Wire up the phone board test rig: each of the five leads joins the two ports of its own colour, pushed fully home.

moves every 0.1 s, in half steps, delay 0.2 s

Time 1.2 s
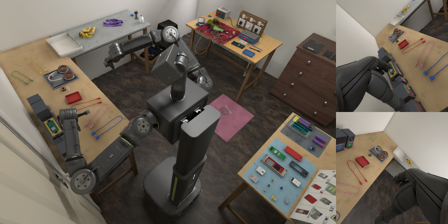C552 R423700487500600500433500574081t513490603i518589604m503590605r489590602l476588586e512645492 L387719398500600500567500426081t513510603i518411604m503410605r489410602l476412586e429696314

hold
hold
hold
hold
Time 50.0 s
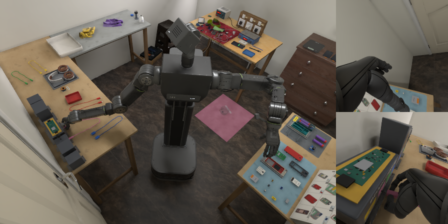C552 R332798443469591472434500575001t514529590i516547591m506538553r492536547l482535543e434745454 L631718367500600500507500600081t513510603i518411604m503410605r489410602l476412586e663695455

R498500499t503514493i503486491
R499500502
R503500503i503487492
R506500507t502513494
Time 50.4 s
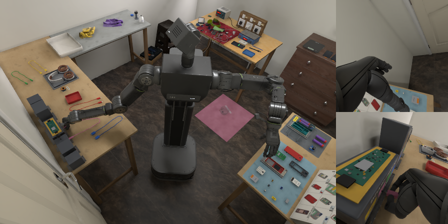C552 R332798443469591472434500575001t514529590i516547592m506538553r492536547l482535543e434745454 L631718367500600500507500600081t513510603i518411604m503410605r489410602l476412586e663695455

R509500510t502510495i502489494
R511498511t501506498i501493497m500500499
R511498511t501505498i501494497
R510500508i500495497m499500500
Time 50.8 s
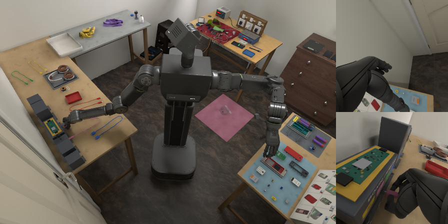C552 R334798444469591473434500575002t514528590i516547592m506538552r492536547l482535543e436747455 L631718366500600500507500600081t513510603i518411604m503410605r489410602l476412586e662695455

Rt501504498r500500501
R501500503m500499502l500500501
Ri501495498
Rt501505498
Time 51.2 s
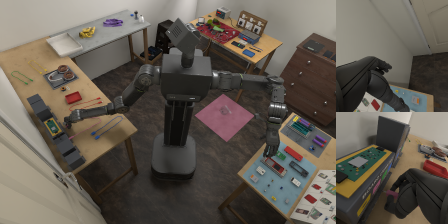C552 R335798445470591473434500575002t514528590i515547592m505538553r492536548l482535543e437747456 L631718366500600500507500600081t513510603i518411604m503410605r489410602l476412586e663695455

Rt501507497i501493496
R500498500496500505500t501512495i502489493
R500498500493502508500t502515493i503486491
R500498500489502511500i503486491m500501499
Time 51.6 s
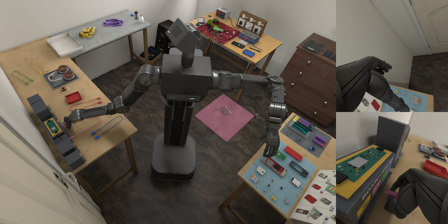C552 R334798445469591472434500575001t514528590i516547592m505537554r492536548l482535544e437748456 L631718366500600500507500600081t513510603i518411604m503410605r489410602l476412586e663695455

R498498499489502513500t503515492r500500499l500500499
R498500499489502513500
R498498499490504513500
R499498502494502510500
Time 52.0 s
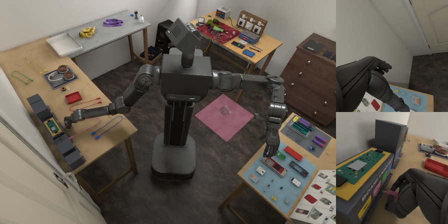C552 R334798444462586467435501576001t514529590i515547592m505538553r492536547l481535543e439749456 L631718367500600500507500600081t513510603i518411604m503410605r489410602l476412586e663695455

hold
hold
hold
hold
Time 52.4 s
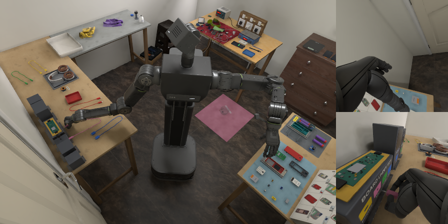C552 R334797444458584465435500576001t514529590i515547592m505538553r492536547l481535543e441750457 L631718367500600500507500600081t513510603i518411604m503410605r489410602l476412586e663695455

hold
R497498497
R492498493
R490500492
R491500494
R494500498
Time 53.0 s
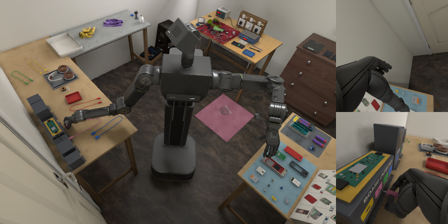C552 R333797443458584465435500576001t514529590i515547592m505538553r492536547l481535543e440749456 L631718367500600500507500600081t513510603i518411604m503410605r489410602l476412586e663695455

R496500499
R496500499
R496500499
R496500500
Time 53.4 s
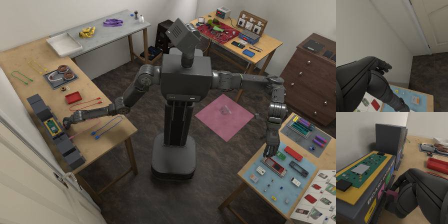C552 R332797442458584465435500576001t514529590i515547592m505538553r492536547l481535543e438748455 L631718367500600500507500600081t513510603i518411604m503410605r489410602l476412586e663695455

Rt503516491i503484489r500501500
Rt504519489i504482487
Rt505522486i505480484
Rt505524483i505478481
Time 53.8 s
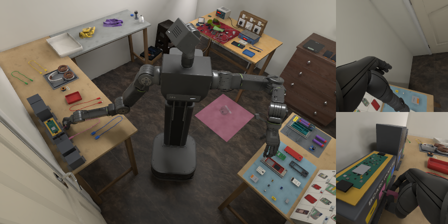C552 R331797442458584465435500576001t513529590i516547592m505538553r492536547l481535543e438748455 L631718367500600500507500600081t513510603i518411604m503410605r489410602l476412586e663695455

Rt506526480i506476478
Rt506528478i507475475
hold
Ri507474475
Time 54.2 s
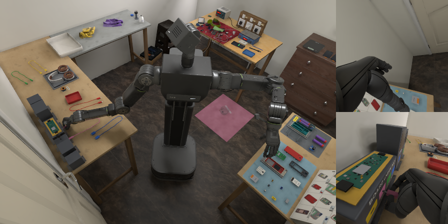C552 R332797442458584465435500576000t513529590i515547592m505538553r492536547l481535543e438748455 L631718366500600500507500600081t513510603i518411604m503410605r489410602l476412586e663695455

R496500499
R495500496
R493500495
R491500494
R490500494
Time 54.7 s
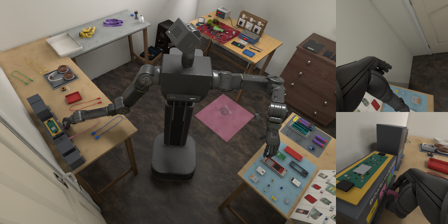C552 R331797442458584465435500576000t513530590i515548592m505538553r492536547l481535543e438748454 L631718367500600500507500600081t513510603i518411604m503410605r489410602l476412586e663695455

R488500491
hold
hold
hold
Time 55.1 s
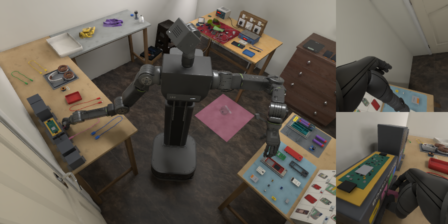C552 R331797441458584465435500576000t512530590i515548592m505538553r492536547l481535543e437747454 L631718367500600500507500600081t513510603i518411604m503410605r489410602l476412586e663695455

hold
hold
hold
hold
hold
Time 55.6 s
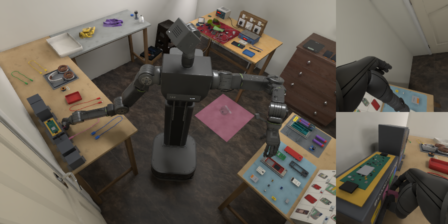C552 R330797441458584465435500576000t512530590i515548592m505538553r492536547l481535543e436747453 L631718367500600500507500600081t513510603i518411604m503410605r489410602l476412586e663695455

hold
hold
hold
hold
hold
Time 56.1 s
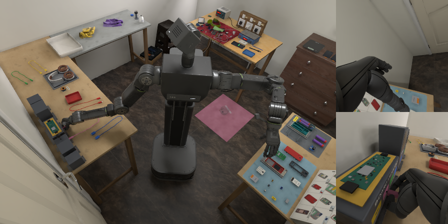C552 R330797441458584465435500576000t513530590i515548592m505538553r492536547l481535543e436747453 L631718367500600500507500600081t513510603i518411604m503410605r489410602l476412586e663695455

hold
R496502500
hold
R496502500
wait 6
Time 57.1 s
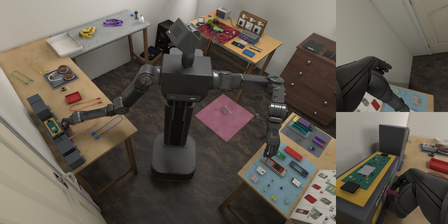C552 R330797440458584465435500576000t513530590i515548592m505538553r492536547l481535543e436747453 L631718366500600500507500600081t513510603i518411604m503410605r489410602l476412586e663695455

hold
R500502504t506526479i507474476
R502502505t504518488i504482486m500499503r500499501l500500501
R504502506t502505497i501496496m500498506r500499504l501498505
R505502509t501497500i500504499m500500506r500498505
R511500511501500496500i499505500m500500505r500499503l500499503
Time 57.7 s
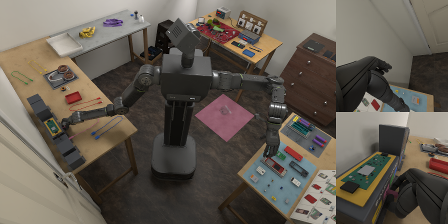C552 R330797441458584465435500576000t515529590i516548591m506536557r492535550l482534546e437747454 L631718366500600500507500600081t513510603i518411604m503410605r489410602l476412586e663695456

R514500514505498493500t500497501i499505501m500500502r500500502l500500501
R516498515506498491500i499502500m500500503r500500503l500500501
R516498515508496490500r500500502
R516500515508498490500t500501500i500499500r500500502l500500501
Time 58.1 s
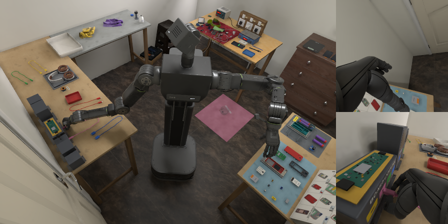C552 R333797443462586467435500576006t515526591i515553592m506537562r492535553l482533548e438748455 L631718367500600500507500600081t513510603i518411604m503410605r489410602l476412586e662695455

R516500515507498492500l500500501
R511500511504498495500
Rr500499501l501500501e500500511
R501498503
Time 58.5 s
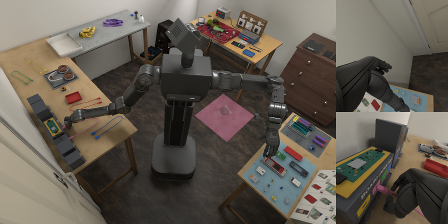C552 R335798445466589470434500575005t515527591i515552592m506537562r492535555l482533549e440749457 L631718366500600500507500600081t513510603i518411604m503410605r489410602l476412586e663695455

hold
hold
R500496500t500502500i501497500
Rt500504500i501495500
R500496500i501495500
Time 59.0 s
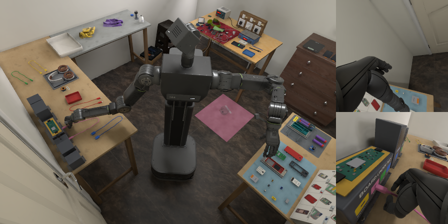C552 R335797445466589470433500575004t515527591i515551592m506537562r492534556l482533550e439749458 L631718367500600500507500600081t513510603i518411604m503410605r489410602l476412586e663695456

Rt499504500i500495500
Ri500495500
Rt500503500i501495499
R498498499t500504499i500499499
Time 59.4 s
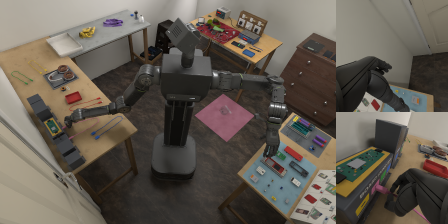C552 R335797445466589470433500575000t514531591i516546592m506537563r492534556l482533550e439749458 L631718367500600500507500600081t513510603i518411604m503410605r489410602l476412586e663695456

R495500496t500505499
R492500493t500501499i500499499
R491500490t501504497i501494497m500500499r500500499
R489500489m500500498r500500498l500500499
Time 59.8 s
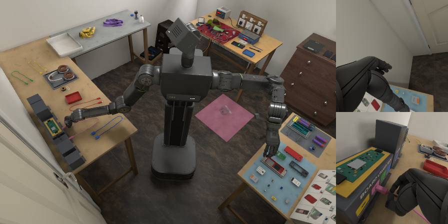C552 R335797445466589470433500575000t513533591i515546592m506537563r492534556l482533550e439749457 L631718367500600500507500600081t513510603i518411604m503410605r489410602l476412586e663695455

R489500489i501494497
R487500489t502505498i501494497m500500498l500500499
R488500487t503506497i502493497r500501499l500500499
R486500486500500500500t503507497m500500498r500501498l500500499
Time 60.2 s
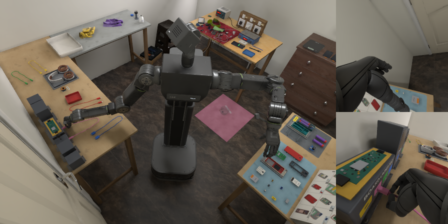C552 R334797444466589470434500575000t513532590i516545592m506537561r492534554l482533549e437748456 L631718367500600500507500600081t513510603i518411604m503410605r489410602l476412586e663695455

Ri501492496l500500499
Rt502508496i500491495l500500499
hold
Rt503509496i502490495m500500499
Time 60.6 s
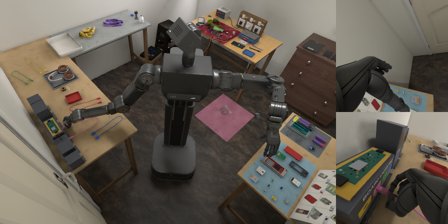C552 R334797444466589470434500575000t512532590i516545592m506537559r492535552l482533547e437747456 L632718367500600500507500600081t513510603i518411604m503410605r489410602l476412586e663695455

R488500487r500500499l500500499
R494502493t503505497i501495496m500499500r499500500l501500500
R498502499t502497500i499504499m500500502r500500502l500500501
R503502503t502491501i499510500m499501503r500499503l500500503
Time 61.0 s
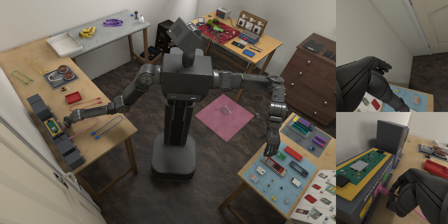C552 R334797444466589470434500575000t512532590i516545592m506537558r492534551l482533547e437747456 L632718367500600500507500600081t513510603i518411604m503410605r489410602l476412586e663695455

R504500506t502490502i499511501m500500502
R505500509t501493501m500500502r500500502
R505500509t500498500i500503500
Rm500500501
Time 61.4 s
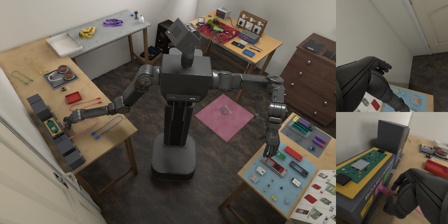C552 R335797444466589470433500575011t515523591i515556592m505537561r492534555l482533550e438748457 L631718366500600500506500600081t513510603i518411604m503410605r489410602l476412586e662695456

R505496504i500499500
R507480505
R511462511
R519438518
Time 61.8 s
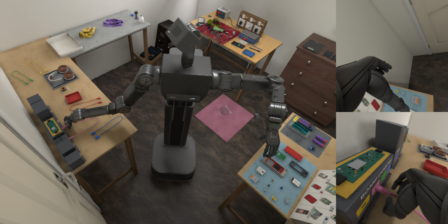C552 R335796445466589470433500575011t514523591i515556592m505537562r492534555l482533550e439749458 L631718367500600500507500600081t513510603i518411604m503410605r489410602l476412586e662695456

R527418524503500503500
R536402529510500513500
R542392534520498521500e548522541
R546392536526498527500e551522546
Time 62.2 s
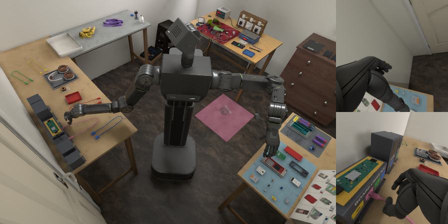C552 R340780450462589473434494575010t514523591i515556592m505537562r492534555l482533550e445752461 L631718367500600500507500600081t513510603i518411604m503410605r489410602l476412586e663695456

R544396535527498530500e548516543
R538408530520500525500e538512534
R531424525514500519500
R518452516
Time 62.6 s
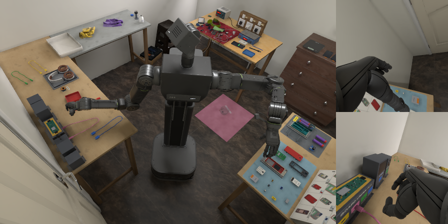C552 R347764455450585484435475572010t514523591i515556592m505537562r492534555l482533550e453755469 L631718367500600500507500600081t513510603i518411604m503410605r489410602l476412586e663695455

R507478509
R501494503502500501500
hold
hold
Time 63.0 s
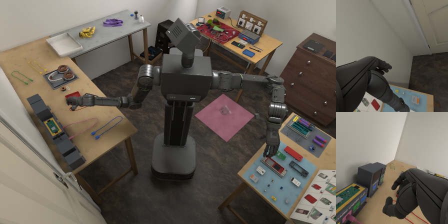C552 R349758457446583488436469571010t514523591i515556592m505537562r492534555l482533550e455756471 L631718367500600500507500600081t513510603i518411604m503410605r489410602l476412586e663695455

R499500502 B500500501
B497504510
B491510527
B485516545
B481521557
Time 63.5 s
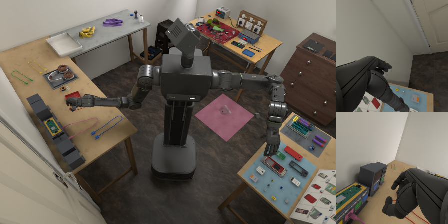C552 R352759449447584485433469567010t514523591i515556592m505537562r492534555l482533550e457756470 L638718373501600501501499600081t513510603i518411604m503410605r489410602l476412586e665695461

B479523561
B480522559
B484518550
B489512535
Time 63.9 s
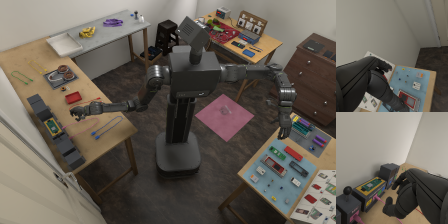C552 R370757427450583475422469555010t514523591i515556592m505537562r492534555l482533550e468756464 L665719403500600500484500599081t513510603i518411604m503410605r489410602l476412586e674695492

B495505516
hold
hold
hold
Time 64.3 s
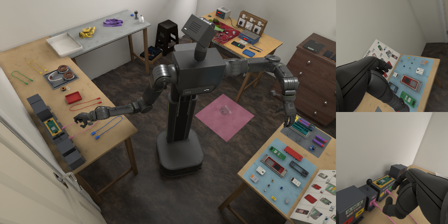C552 R374758421451583473420469551010t514523591i515556592m505537562r492534555l482533550e471756462 L670718410500600500479500598081t513510603i518411604m503410605r489410602l476412586e676695504

hold
hold
hold
hold
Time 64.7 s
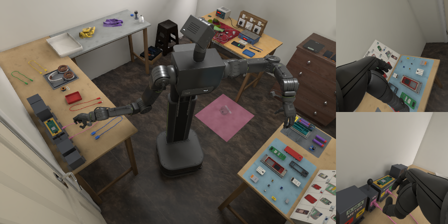C552 R374758421451583473420469551010t514523591i515556592m505537562r492534555l482533550e471756462 L669718409500600500479500598081t513510603i518411604m503410605r489410602l476412586e676695504

hold
R509522514t499495500i499505500
R519546532498502499500t499493501i499507500
R531572551493506492500t499494500
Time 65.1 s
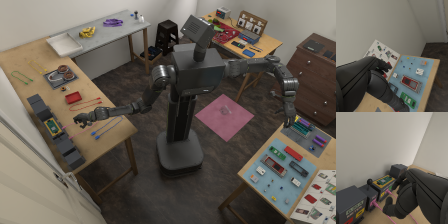C552 R374760422451583473420469551014t514521591i514558592m505537562r492534555l482533550e472756463 L669718409500600500479500598081t513510603i518411604m503410605r489410602l476412586e676695504

R537586563488510486500
R542596570481514478500e559512532
R543600573478516476500e554508531
R537598563478518476500e546506522
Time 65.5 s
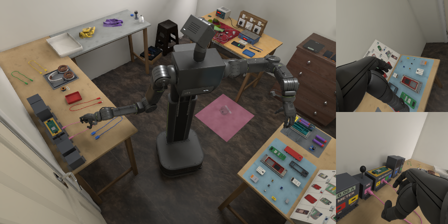C552 R380773431456585470420479557021t513516591i514562592m505537562r492534555l482533550e482758468 L669718410500600500479500598081t513510603i518411604m503410605r489410602l476412586e676695504

R531590551480516477500
R521576536485512483500
R511562521490508490500
R506538509
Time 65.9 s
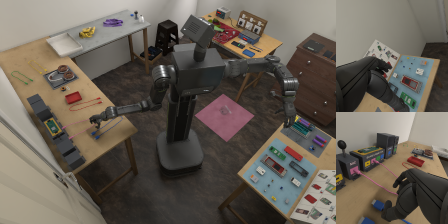C552 R387791442465586463425498566021t513516591i514563592m505537562r492534555l482533550e490759471 L669718410500600500479500598081t513510603i518411604m503410605r489410602l476412586e676695504

hold
hold
R499502502
hold
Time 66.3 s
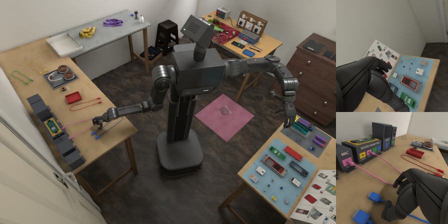C552 R387795442465586462426500567021t513516591i514563592m505537562r492534555l482533550e491760471 L669718410500600500479500598081t513510603i518411604m503410605r489410602l476412586e676695504

R497502498
R490506487500502500500
R480514477500506500500
R475524471500508500500
R476532469500508500500
R483538477
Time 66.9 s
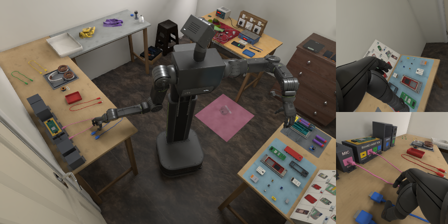C552 R385796440464586463427500569021t513516591i514563592m505537562r492534555l482533550e488760467 L670718410500600500479500598081t513510603i518411604m503410605r489410602l476412586e676695504

R488538486
R494530495
R497524498
R500516500
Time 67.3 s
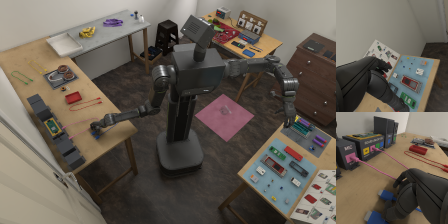C552 R382803436463586464429500571021t513516591i514563592m505537562r492534555l482533550e485760462 L669718409500600500479500598081t513510603i518411604m503410605r489410602l476412586e676695504

hold
Rt497501500
hold
Rt496501500
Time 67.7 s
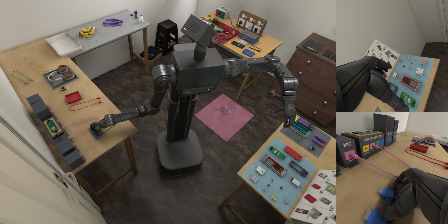C552 R382804436464585463429501571021t516516591i514563592m505537562r492534555l482533550e485760462 L670719410500600500479500598081t513510603i518411604m503410605r489410602l476412586e676695504

Rt497504500i500497500
Rt498506500i501495500
Ri501495500
Ri501495500
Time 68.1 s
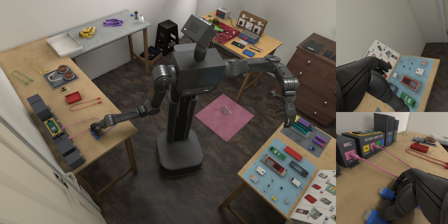C552 R382804436464585463429501570017t517518591i514559592m505537562r492534555l482533550e485760462 L670719410500600500479500598081t513510603i518411604m503410605r489410602l476412586e676695504

Ri500495500
Rt497501500i500495500
Rt499502500i500495500
Rt499503500i500497500
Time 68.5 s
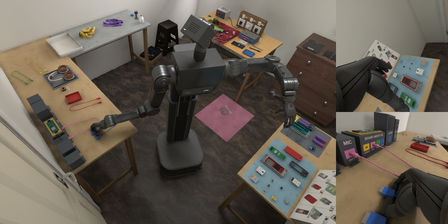C552 R382805436464586463429500571010t515522590i515554592m505537562r492534555l482533550e485760462 L669718410500600500479500598081t513510603i518411604m503410605r489410602l476412586e676695504

Rt500505498i501494497
Rt502517492i504483490m500500498r500500498l500500498
Rt503527483i506476481m500500497
Rt504529481i507474479r500500498l501500498
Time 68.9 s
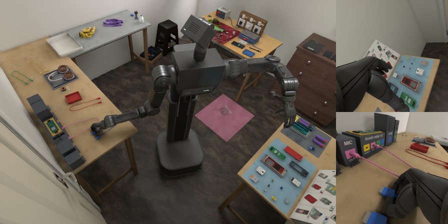C552 R382805436463586464429500571008t515524590i515551591m506537561r492534555l482533549e485760461 L670718410500600500479500598081t513510603i518411604m503410605r489410602l476412586e676695504

Rm500500497r500500498l501501498
Rr500500498
Rm500500497r500500498l500500498
Rr500500498l500500498
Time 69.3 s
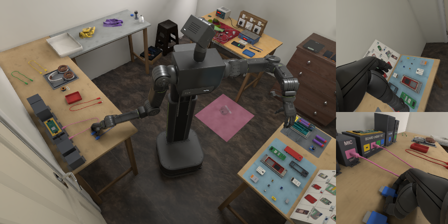C552 R382805436463586464429500571006t515526590i515552592m506537556r492534551l482534546e485760461 L670718410500600500479500598081t513510603i518411604m503410605r489410602l476412586e676695504

hold
Ri507473478m500500498r500500498l500500498
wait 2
R499502502m500501498r500501499l500501499
R499490502
R499476502
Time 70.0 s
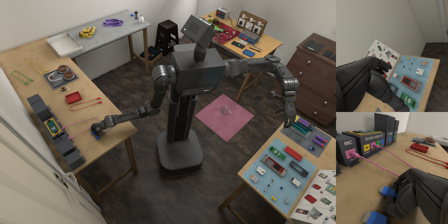C552 R382805436463586464429500571007t515526591i515552592m506538553r492534548l482534543e485760461 L670718410500600500479500598081t513510603i518411604m503410605r489410602l476412586e676695504

R497450500t503525482i506474479r499501499e499498512
R499432502t502522486i505477483m500500499r499501498l500501499e495498514
R500414500t501518489i504480487m500501498e493496512
R500406500t501514492i503483490e490496507
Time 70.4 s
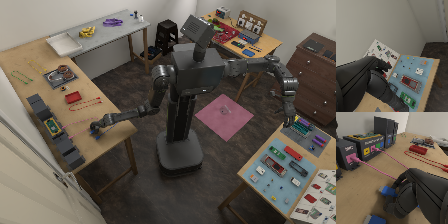C552 R382795436463586464429500571007t515526591i515552592m506538552r491536547l482535542e485760463 L669718410500600500479500598081t513510603i518411604m503410605r489410602l476412586e676695504

R500410500t502517490i504481488m500500501r500501499e486496505
R499426502t503520487i504479485r500501500e485498503
R499454502t503523485i505477482e489498502
Ri506477483e493498500
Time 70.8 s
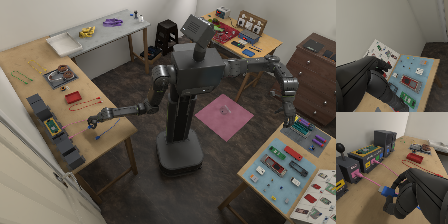C552 R382780436463586464429500571007t515525590i515552592m506538552r491536546l482536542e484759464 L669718410500600500479500598081t513510603i518411604m503410605r489410602l476412586e676695504

Rt502518489i504480487m500500499r500501499
Rt501514493i503484491
Rt501513493i503485491
Rm500500501r500499500
